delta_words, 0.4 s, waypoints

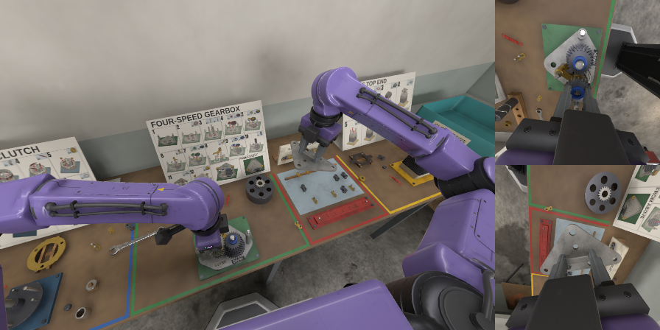R 194 404 400, 0 100 0, -67 0 74, 43. L -91 502 168, -1 100 1, 22 1 -98, 25. Base. Camera 631, 0 75 66, 100 0 0

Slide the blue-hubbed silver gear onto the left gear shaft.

R up 1 tipaway 0 close 10 L down 4 near 1 tipright 1 close 25 B500500500
